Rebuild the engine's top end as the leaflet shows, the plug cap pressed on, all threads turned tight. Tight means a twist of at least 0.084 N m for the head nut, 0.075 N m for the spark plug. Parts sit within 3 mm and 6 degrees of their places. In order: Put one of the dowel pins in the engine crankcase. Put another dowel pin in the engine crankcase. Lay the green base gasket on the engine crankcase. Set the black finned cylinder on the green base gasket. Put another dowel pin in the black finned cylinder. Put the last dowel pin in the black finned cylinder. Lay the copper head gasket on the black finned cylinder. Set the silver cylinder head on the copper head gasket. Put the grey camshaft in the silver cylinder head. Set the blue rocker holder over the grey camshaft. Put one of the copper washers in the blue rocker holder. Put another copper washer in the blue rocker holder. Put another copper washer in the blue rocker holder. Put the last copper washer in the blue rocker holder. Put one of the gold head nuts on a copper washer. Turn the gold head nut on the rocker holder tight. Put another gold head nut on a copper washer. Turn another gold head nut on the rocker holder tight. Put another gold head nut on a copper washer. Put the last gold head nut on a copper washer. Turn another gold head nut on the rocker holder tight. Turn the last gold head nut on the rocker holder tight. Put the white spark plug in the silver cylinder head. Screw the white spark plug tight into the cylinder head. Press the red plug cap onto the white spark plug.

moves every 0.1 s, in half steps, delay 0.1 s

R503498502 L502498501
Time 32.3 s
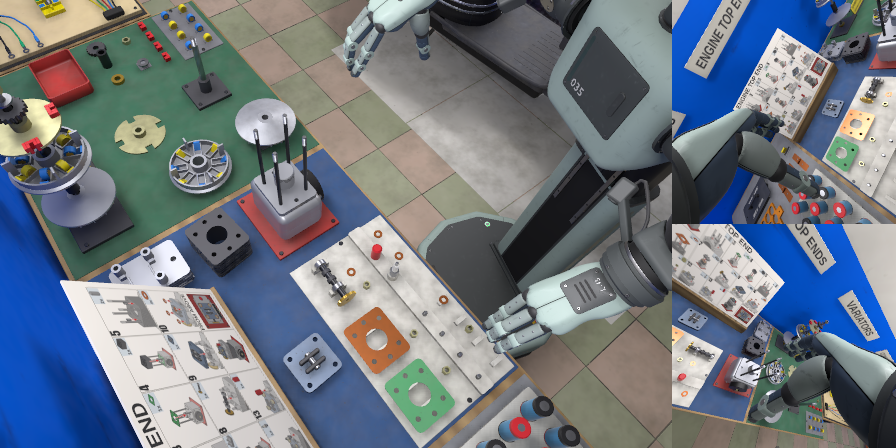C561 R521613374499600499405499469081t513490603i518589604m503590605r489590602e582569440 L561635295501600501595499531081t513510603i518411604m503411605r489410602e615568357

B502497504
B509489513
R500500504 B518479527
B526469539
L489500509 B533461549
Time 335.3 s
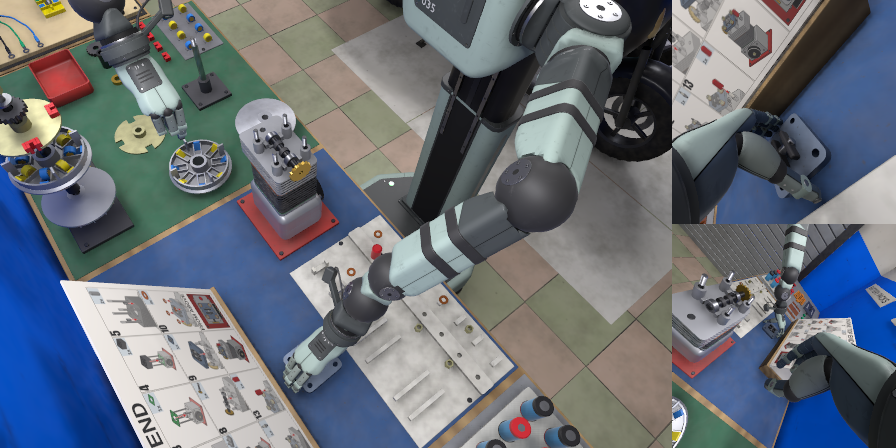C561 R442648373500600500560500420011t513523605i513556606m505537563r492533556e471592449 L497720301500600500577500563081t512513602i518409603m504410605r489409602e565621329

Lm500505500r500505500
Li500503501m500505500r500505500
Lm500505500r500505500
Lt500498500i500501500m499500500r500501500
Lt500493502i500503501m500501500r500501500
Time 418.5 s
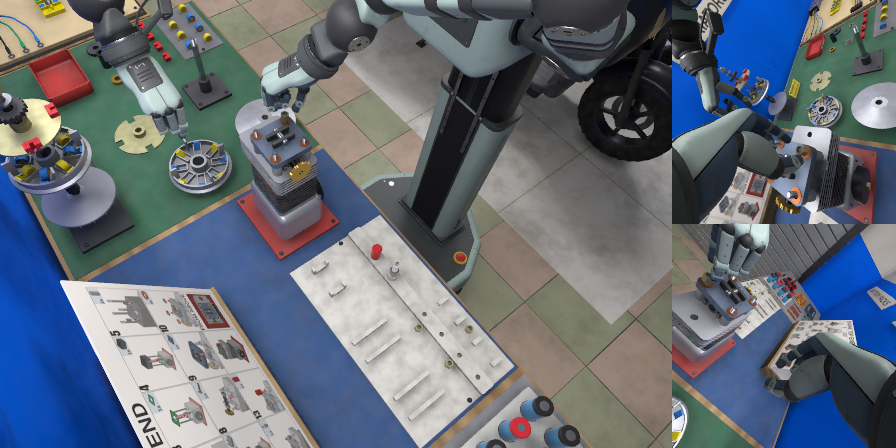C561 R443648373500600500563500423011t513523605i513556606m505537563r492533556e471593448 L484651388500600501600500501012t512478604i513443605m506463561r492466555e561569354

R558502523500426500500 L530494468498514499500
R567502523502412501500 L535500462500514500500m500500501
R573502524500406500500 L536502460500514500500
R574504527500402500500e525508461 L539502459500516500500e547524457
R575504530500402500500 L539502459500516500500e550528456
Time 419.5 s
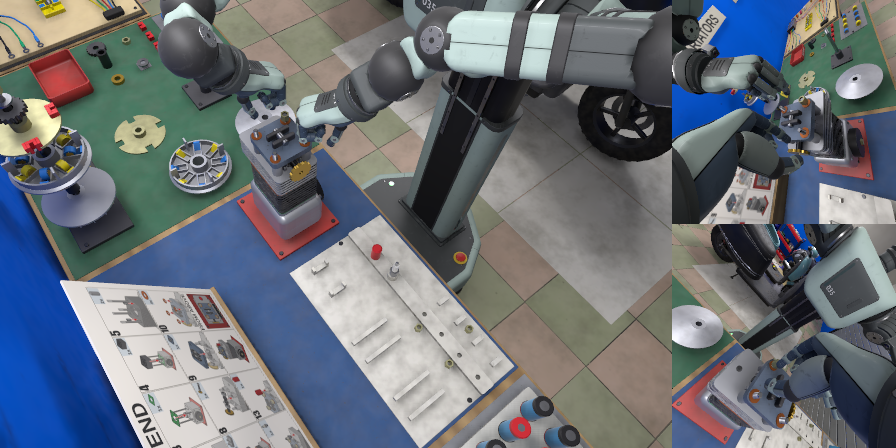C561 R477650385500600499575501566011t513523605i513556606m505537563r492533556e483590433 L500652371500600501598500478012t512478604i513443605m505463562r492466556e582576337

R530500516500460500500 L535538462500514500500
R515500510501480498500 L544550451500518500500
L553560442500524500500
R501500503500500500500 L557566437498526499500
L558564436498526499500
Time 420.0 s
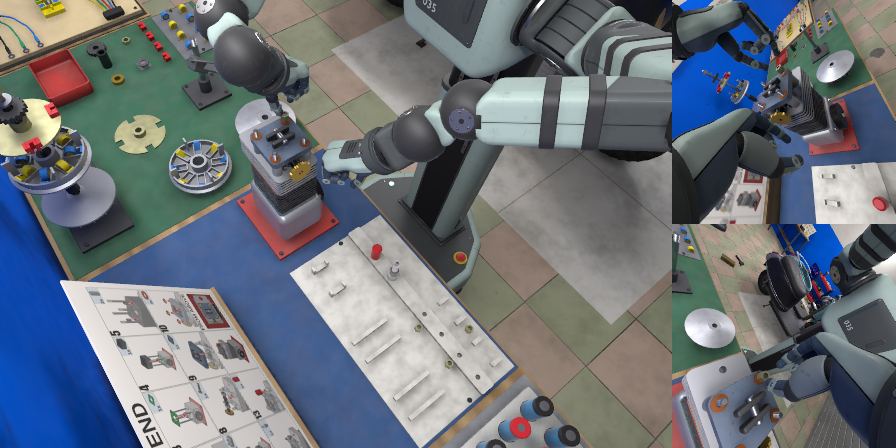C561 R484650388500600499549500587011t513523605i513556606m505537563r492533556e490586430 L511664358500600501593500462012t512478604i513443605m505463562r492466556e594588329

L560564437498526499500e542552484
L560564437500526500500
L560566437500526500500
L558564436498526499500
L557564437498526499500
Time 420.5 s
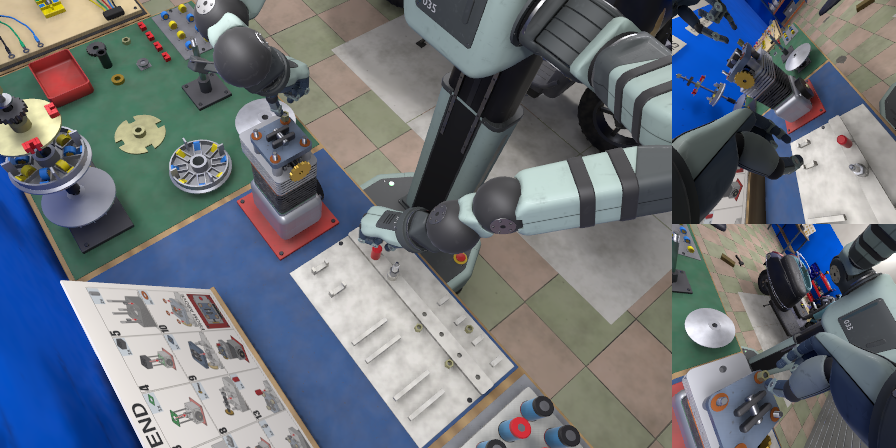C561 R484650388500600499549501587011t513523605i513556606m505537563r492533556e490586430 L526682340500600502581501441012t512478604i513443605m505463562r492466556e606600326

L557564437497524501500
L558564436497524501500
L557560437498526499500
L547550448498522499500
L535538462498516499500
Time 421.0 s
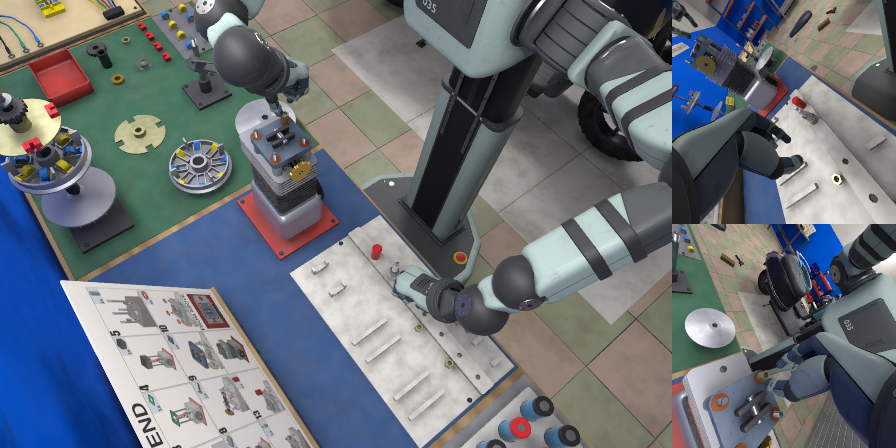C561 R484650388500600499549501587011t513523605i513556606m505537563r492533556e490586430 L542700322500600501565501424012t512478604i513443605m505463562r492466556e604606324

L521520482
L505504498500502500500
hold
hold
L501498503
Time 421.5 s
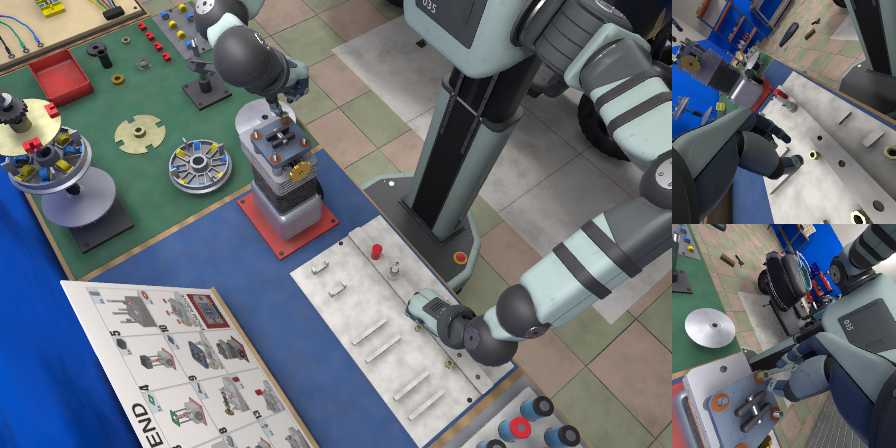C561 R484650388500600499549501587011t513523605i513556606m505537563r492533556e490586430 L546705317500600501559501420012t512478604i513443605m505463562r492466556e600608323

hold
hold
L500498504
hold
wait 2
R500510504 L501518503500486500500t500501500i500499500
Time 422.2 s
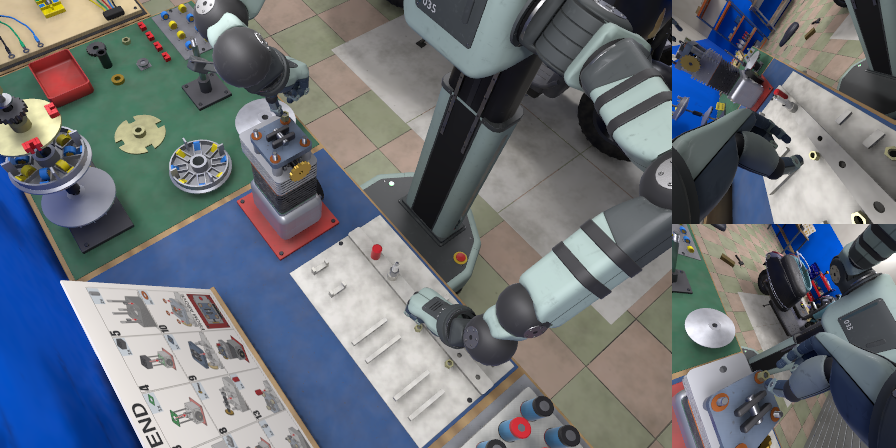C561 R484650388500600499549501587011t513523605i513556606m505537563r492533556e490586430 L546706317500600501559500420012t512478604i513443605m505463562r492466556e600608323

R500522504 L501538503500474500500
R502528505 L503546504500474500500
R503526504 L503544504499480502500
R500514504 L501538503499488502500
R500504504 L500530504
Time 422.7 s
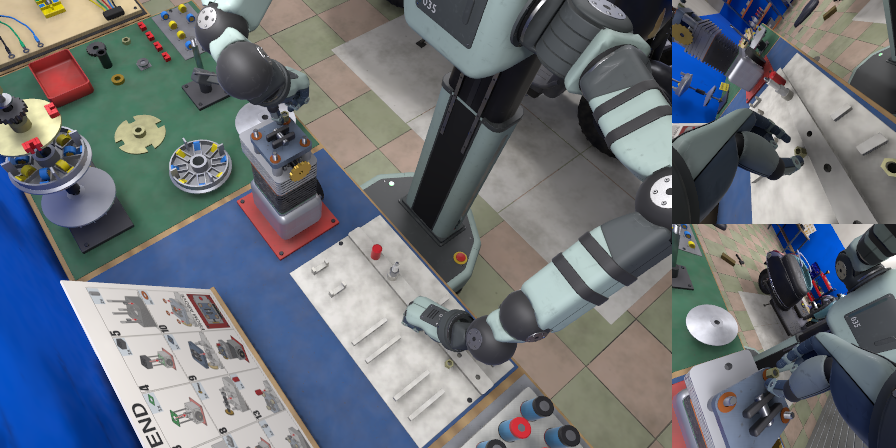C561 R484656388500600499549501587011t513523605i513556606m505537563r492533556e490588428 L547716317500600501573501432013t512478604i513442605m505463562r492466556e603614323

L500516504
hold
hold
hold
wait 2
Re508494497
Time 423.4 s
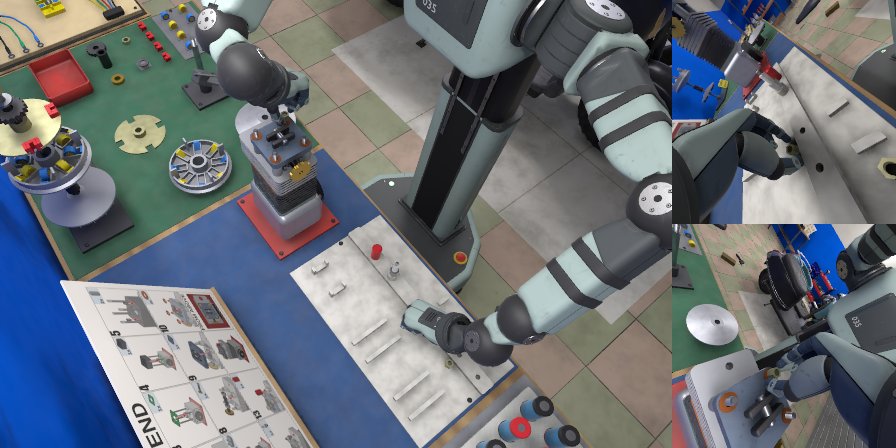C561 R484656388500600499549501587011t513523605i513556606m505537563r492533556e490589428 L546719317500600501574501432013t512478604i513442605m505463562r492466556e602617322

Re518482496
Re522480496
Re522482498
Re520486497
Re518488496
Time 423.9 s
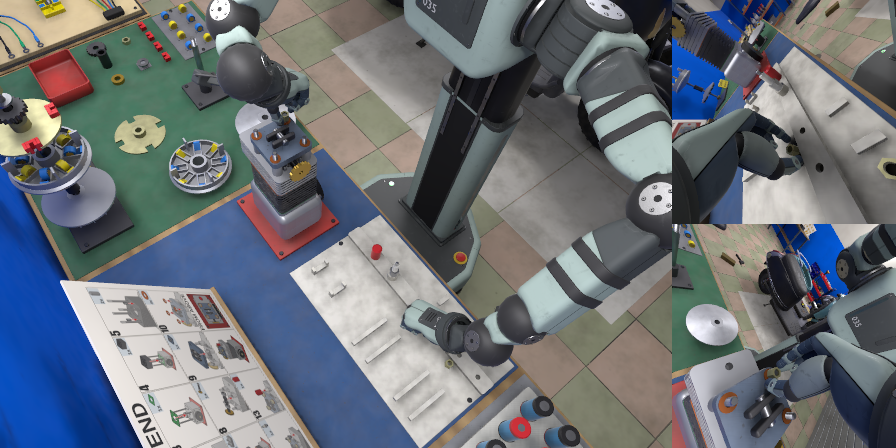C561 R484656388500600499549501587011t513523605i513556606m505537563r492533556e495584428 L546719317500600501574501432013t512478604i513442605m505463562r492466556e602617322

Rt500501500i500498500e516490495 Lt500501500
Rt500504500i501494500 Lt500497500i499503500
R500498504t500505500i501493500 Lt500494500i500507500
Rt500505500 Lt500491500i500508500
Lt501497500i501504499r500500499
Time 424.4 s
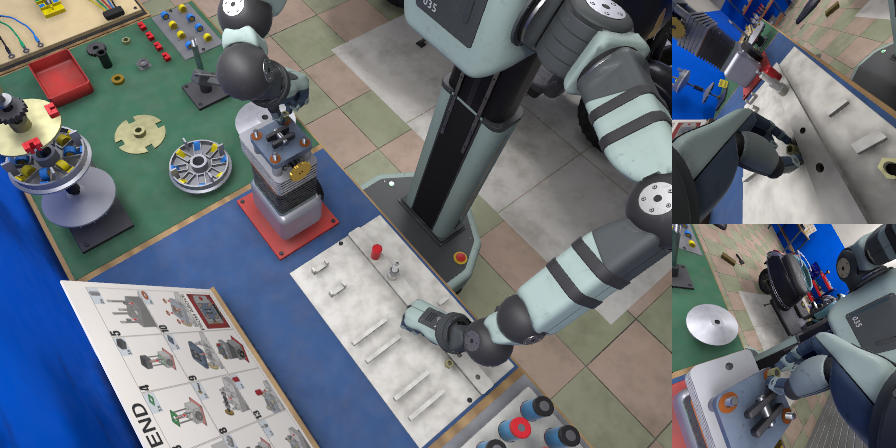C561 R483656388500600499549501587005t513526605i513550606m505537563r492533556e499581428 L546719317500600501574501432008t512475604i513446605m505463562r492466556e601617322

Rt500504499i500494498m500500499r500500499 Lt500501500i500501500r500499500
Rt501508497i501490496m500500497r500500498 Lt500499500i500503500
Rt501510496i502488495r500500497 Lt501494498i501507498m500501499r500500499
Ri502489496m500500497 Lt501490497i502511496m500500497r500500497
Rt501510497m500500497r500500498 Lt501490497i502510496
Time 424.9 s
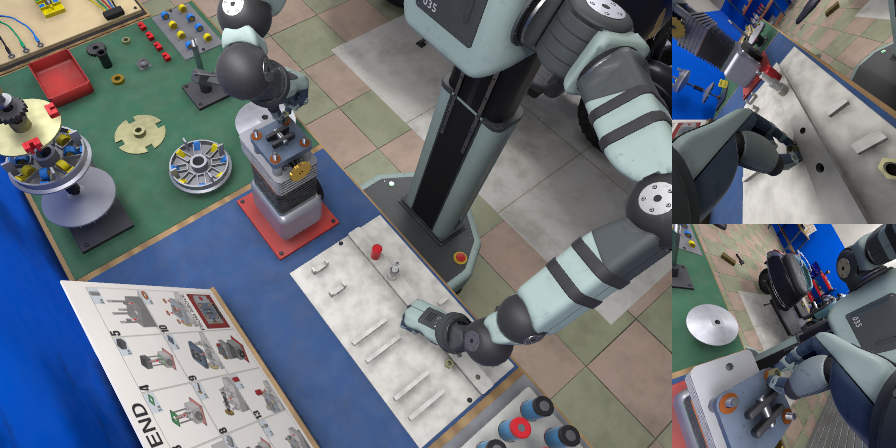C561 R483656388500600499549501587003t513528604i513548605m505537560r492533554e499581428 L546719317500600501574501432003t513472604i513451605m505463562r492466555e601617322

Rr500500498 Lt501490497m500500497r500500498
Rm500500497r500500498 Lm500500497r500500498
Lr500500498
R500498504500508500500m500500497r500500498 Lm500500497r500500498
R500498504500518500500
R500498504500546500500 L501494503m500500498r500500498
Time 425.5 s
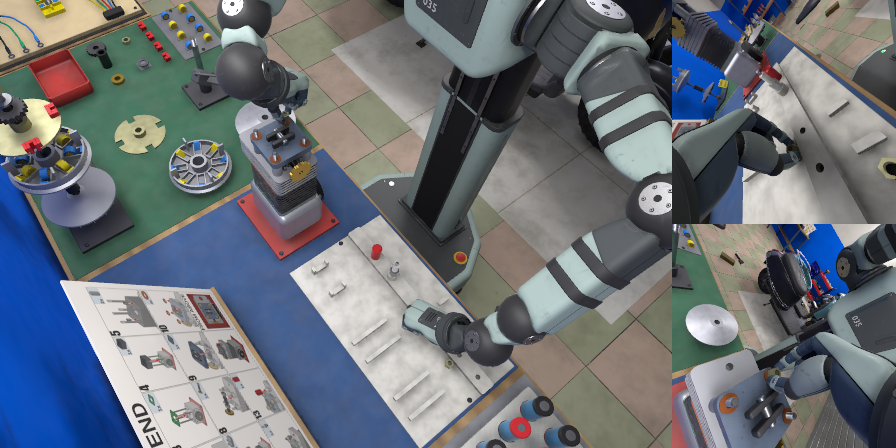C561 R483656388500600499551501586003t513528604i513549605m505537556r492533551e498581428 L546719317500600501574501432002t513472604i514451605m505463557r492466551e601617322

R500498504500578500500t502510497m500501498r500501498 L501488503m500500498e504504502
R500500504500598500500 L500484504
R500498504500604500500 L500484504i501508497m500500498r500499498
R500498504500606500500 L501486503
R500498504500606500500r500501499
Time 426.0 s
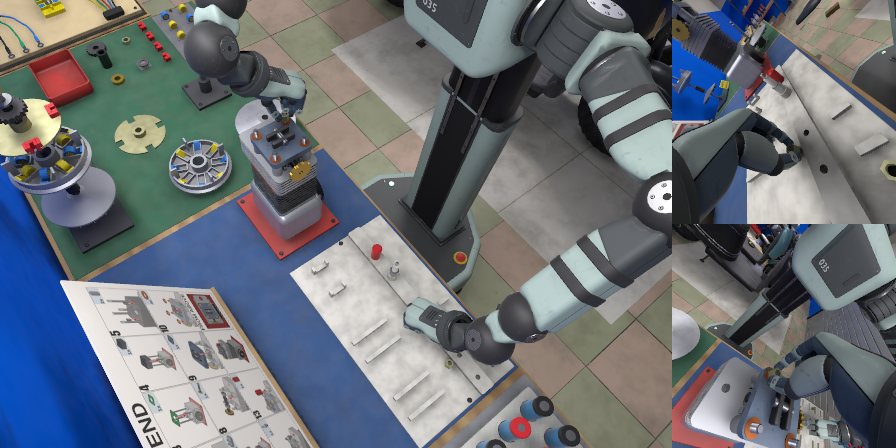C561 R483656388500600500595500532003t512528604i514549605m506538553r492534548e483580441 L546717317499600501574501432003t513472604i514451605m505463554r492466548e603616323

R500498504500606500500
R500500504500606500500
R502498505500606500500
R502498505499606502500
R502500505499606502500
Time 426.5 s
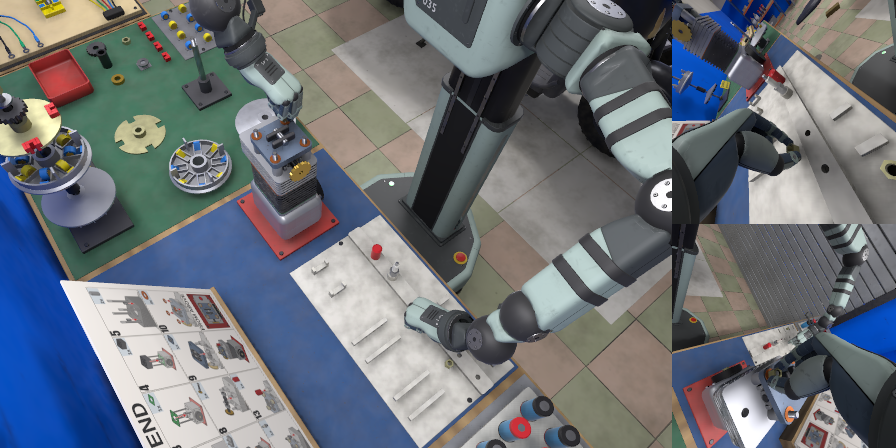C561 R483656388500600500579500439003t511528604i514549605m506538553r492535547e473577465 L546716317500600501574501432002t513472604i514451605m505463553r492465547e604616323

R502500505500606500500 L501498503
R502498505500606500500t504509497r500501500
R502500505502606501500
R502500505502606501500
R502500505501606503500e562462429
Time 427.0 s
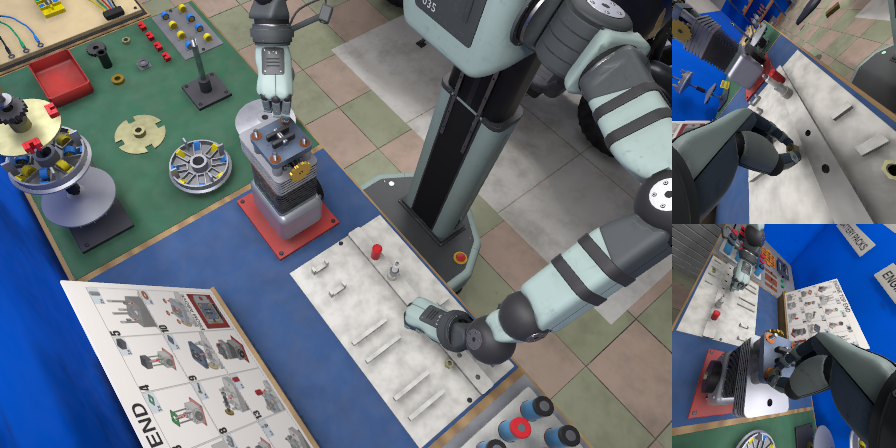C561 R483656388501600500493500400003t512529604i513550606m506538553r492536547e478569472 L546716317500600501574501432002t513472604i514451605m505463553r492465547e604616323

R503500506501606503500
R502498505502606501500
R502498505502606501500
R502498505501606503500e575512404
R502498505501606503500
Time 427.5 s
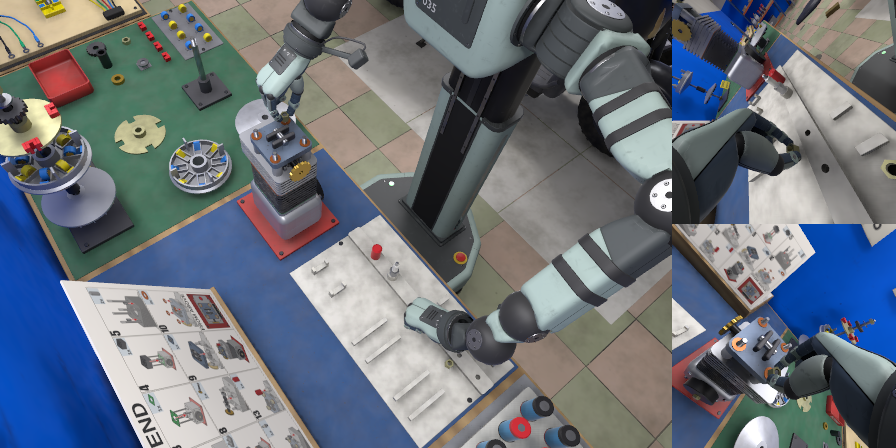C561 R483656388501600500413501451003t514529604i513550606m506538553r492536547e498562450 L546716317500600501574501432002t513472604i514451605m505463553r492465547e604616323

R501498503499606502500
R503498504499578502500e525538439
R503498504500536500500
hold
hold
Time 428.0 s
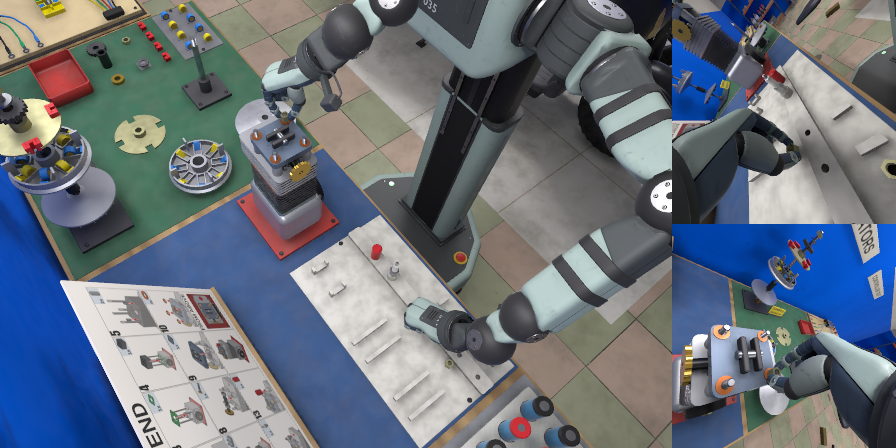C561 R483656388500600499403500524003t513528604i514549606m506538553r492536547e507569433 L546716317500600501574501432002t513472604i514451605m505463553r492465547e603616323

hold
hold
Rt500507498i501492497 L501484503
R503494504t500502499i500498499 L500466504500496500500t502490497m500499499r500499500
R503490504t500499500i500501500 L495452506500486500500
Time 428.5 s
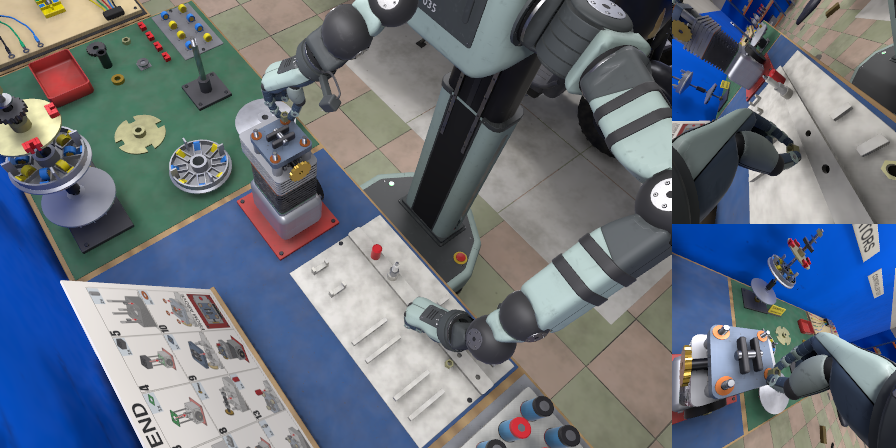C561 R483656388500600499403500523003t513528604i513549605m506538553r492536547e507569433 L546715317500600501574501432002t513472604i514451605m505463553r492465547e604615323

R502486505500494500500 L492448507500474500500
R500490504500458500500t500499500 L488450510500466500500
R500496504500418500500t500498500i500501500 L487456511500462500500
R500500504498398499500t501496500i500503500 L487458511500462500500
R500500504498396499500t501497500i500504499 L486458511500464500500
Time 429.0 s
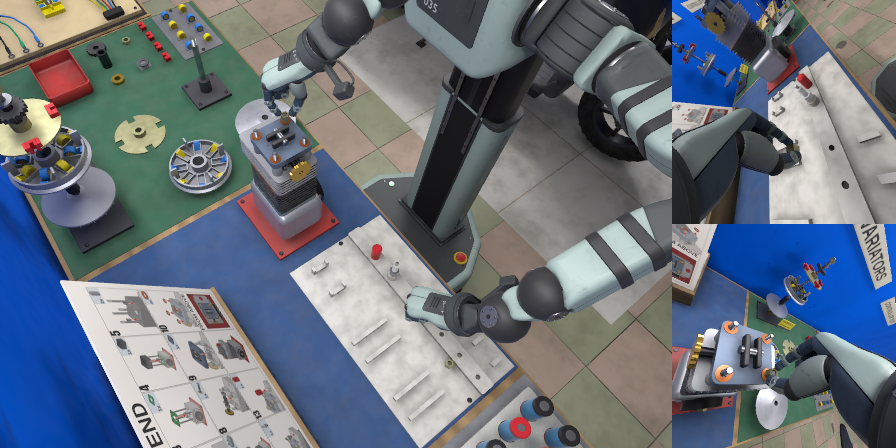C561 R483654388500600500400500492005t513527604i513551606m506538553r492536547e505564440 L544703318499600501588501452003t513472604i514451605m505462552r492464547e615612325

R500500504498396499500t501499500 L486460511500464500500
R501500503498396499500m500500501r500500501e409518597 L486462509500462500500
R501500503500396500500t499500500i499502500m500499504r500499504 L486460509500462500500
R501500503500396500500t499499501m500500505r500499504 L486460509500464500500
R501498503498396499500i500500501m500500505r500499505 L487460511498464499500
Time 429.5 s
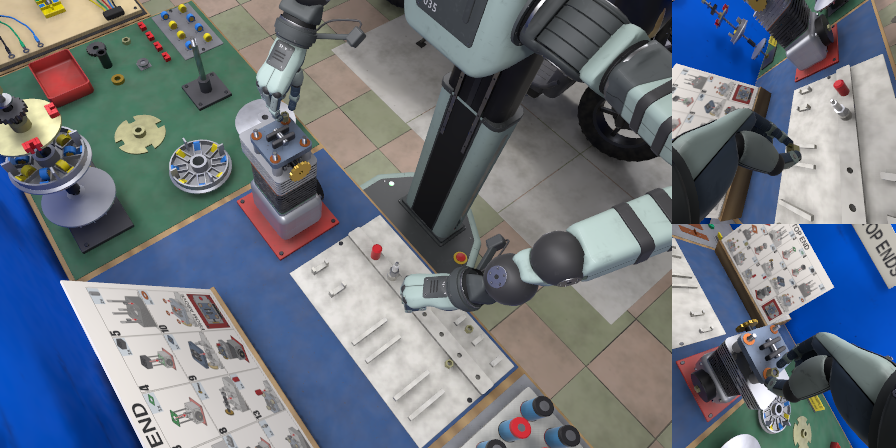C561 R483655388500600500450500414010t514524604i513555605m506538554r492536548e484565465 L540692320499600501599501485003t513472604i514451605m505462552r492464547e625614329

R501498503497394501500r500499504 L488460510498462499500
R501498503497394501500t499500500i500499500r500499504 L486460509500462500500
R502498501499394502500m500500502e475536487 L488462510500464500500
R500498500500394500500 L488460510500464500500
R501500503500396500500 L486460509500462500500
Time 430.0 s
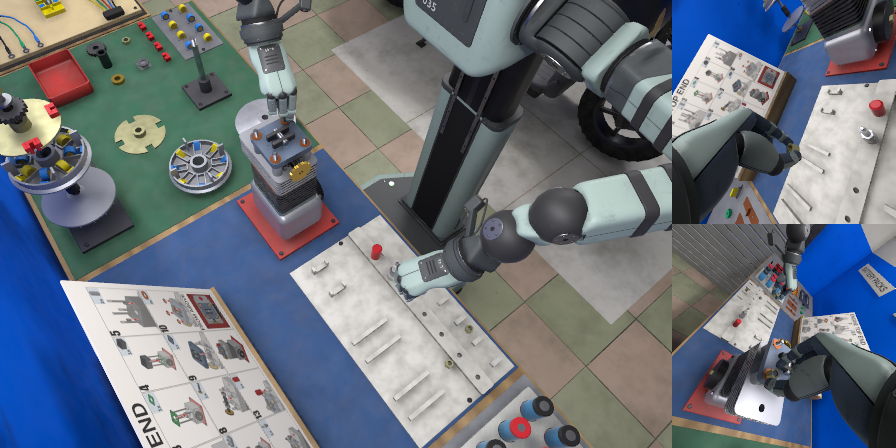C561 R483654388500600499543500410011t513523605i513555605m506537559r492534555e472576474 L536682322500600500598500520003t513472604i514451605m505462552r492464547e626612330

R503500504498396499500m500500501 L486460509501462498500
R503500504498394499500m500500501 L487460511501464498500
R500498504500394500500 L488462510500466500500
R502498505500396500500m500500501 L489466508499470502500
R503498504500396500500 L495480506499482502500
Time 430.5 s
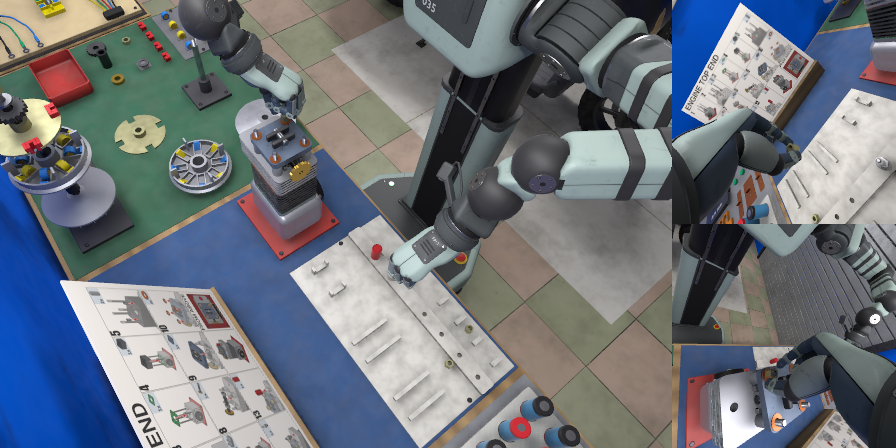C561 R483655388500600499599500485011t513523605i513555605m506537561r492534555e476579454 L533672324501600500586499551003t513472604i514451605m505462552r492464547e618601328

R503498504500396500500m500499501 L499492506500494500500
R503498504500396500500
R502500505500404500500
R502506505499440502500
R502512505
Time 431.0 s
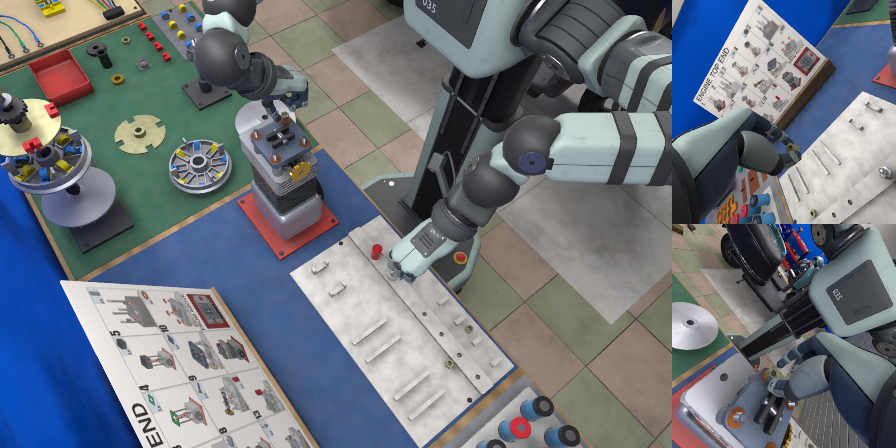C561 R483654388500600499569500572010t513523605i513555605m506536562r492534555e493581432 L532670324500600500581500558003t513472604i514451605m505462552r492464547e615597329

R499510506500498500500
hold
R501500503
hold
hold
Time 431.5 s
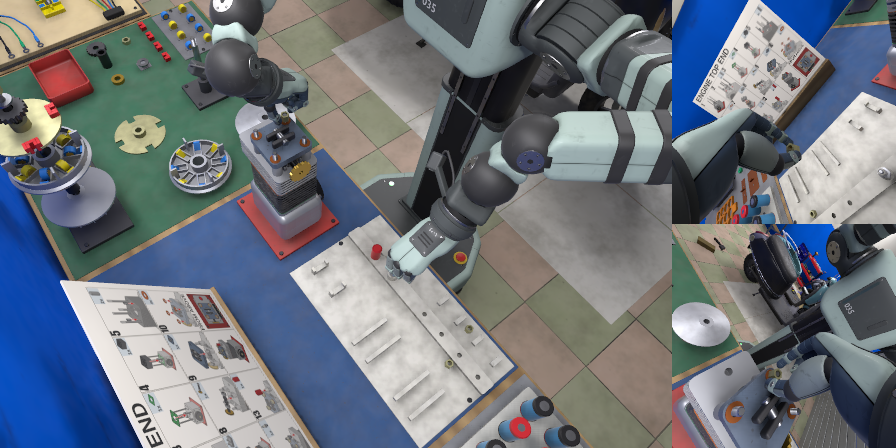C561 R483656388500600499562500579010t513523605i513555605m506536562r492534555e495581430 L531670325500600500581500558003t513472604i514451605m505462552r492464547e614597329

hold
hold
L502498505
hold
hold
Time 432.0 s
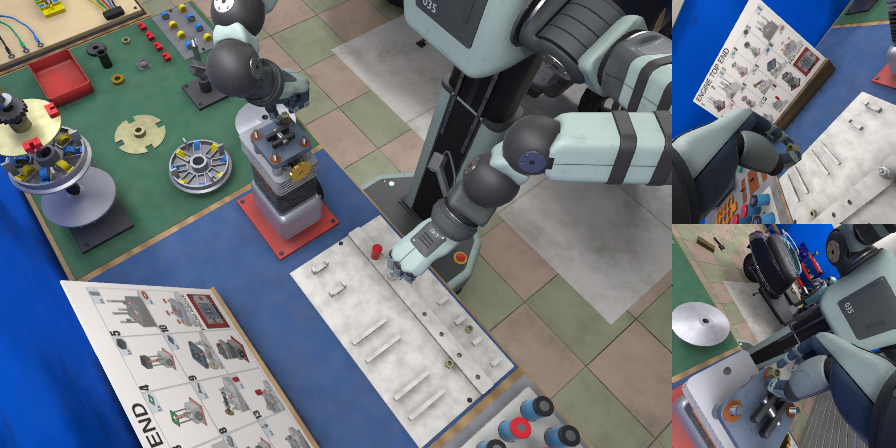C561 R483656388500600499562500578010t513523605i513555605m506536562r492534555e495581430 L532670325500600500581500558003t513472604i514451605m505462552r492464547e615597329

hold
Rt500504500i500497500
Rt500505500i500496500
Rt500505500i500495500
Rt500505500i501495500
Rt500503499i500498499
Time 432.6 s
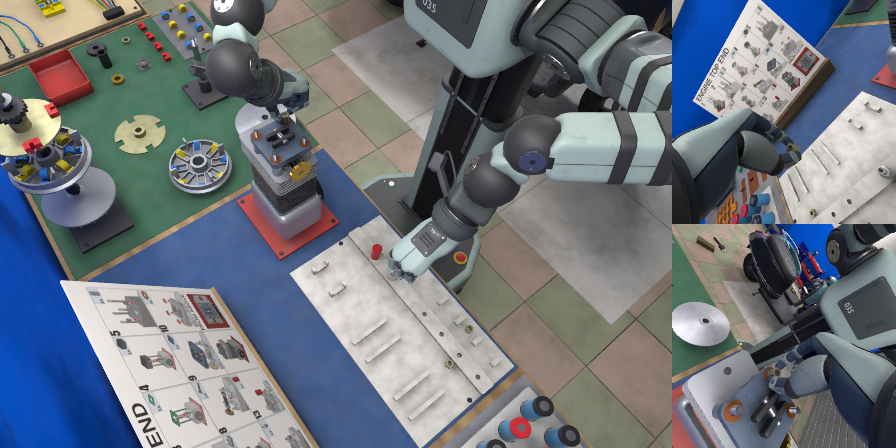C561 R483656388500600499562500578004t513527605i513551605m506536562r492534555e495581430 L532670325500600500581500558003t513472604i514451605m505462552r492464547e615597329

Rt501507498i501495498m500500498r500500499
Rt501511496i501491496m500500497r500500497
hold
Rt501511496i502491497m500500497
Rm500500497r500500498
Rr500500498
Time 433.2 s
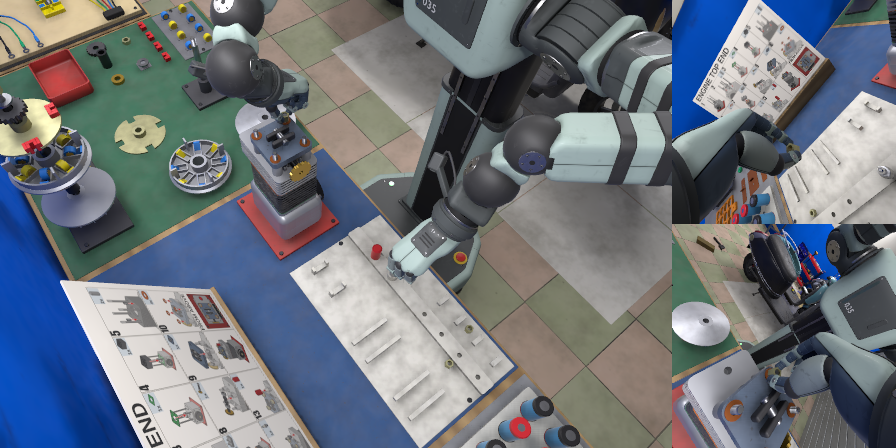C561 R483656388500600499562500578002t513529604i514549604m506537559r492534552e495581430 L532670325500600500581500558003t513472604i514451605m505462552r492464547e615597329

Ri501491497m500500497r500500498
R499498506500506500500
R499498506500518500500m500500497r500500498
R502498505500544500500
R502498505500580500500
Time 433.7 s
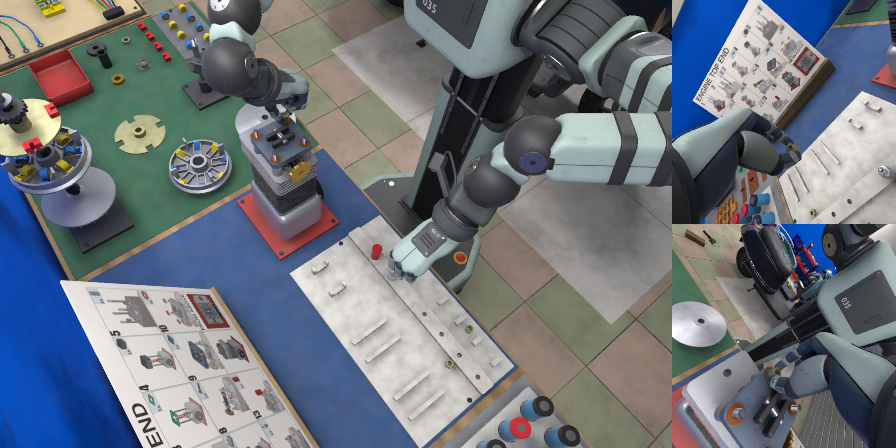C561 R483656388500600500570500572002t512529604i513549605m506537555r492534550e493581431 L532670325500600500581500558003t513472604i514451605m505462552r492464547e615597329

R500498504500602500500t502511497m500501499r500501498
R500498504500610500500
R502498505500612500500
R503498504500612500500
R503498504500612500500
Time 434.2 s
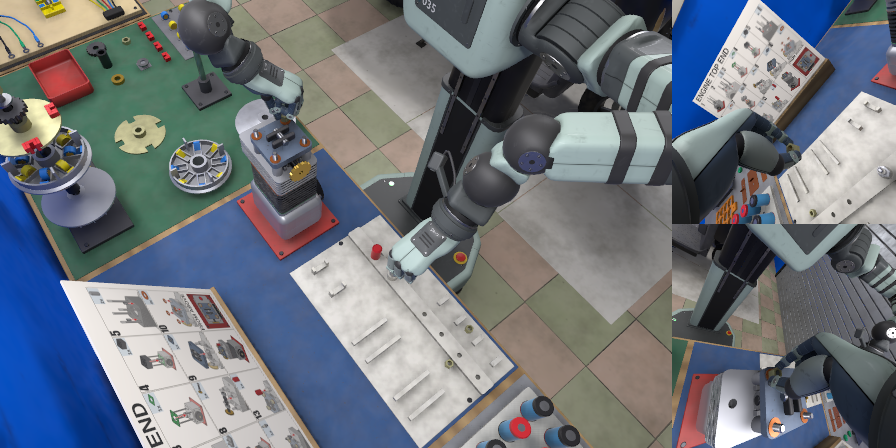C561 R483656388500600500599500484002t511529604i513549605m506538553r492535547e478579451 L532670325500600500581500558003t513472604i514451605m505462552r492464547e615597329

R503498504499612502500t505511496m500500499r500501499
R503500504499612502500
R503500504500612500500e497486557
R503498504500612500500 L501498503t500489497i501508498e495504497
R503498504500612500500
